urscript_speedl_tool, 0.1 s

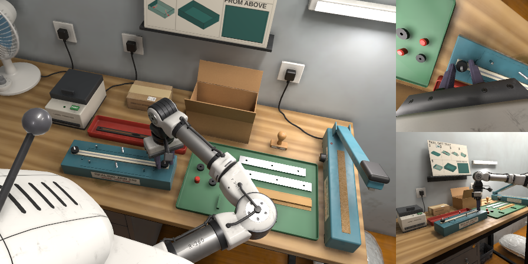R -65 868 653, 0 100 0, -90 0 -44, 32. Base. Camera 945, 4 74 67, 100 -5 0

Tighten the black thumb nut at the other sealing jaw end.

speedl(in_tool([0.001, -0.004, 0.006, -0.01, 0.01, -2.07]), a=5)
rq_move(181)
set_base([0.000, 0.000, 0.00])
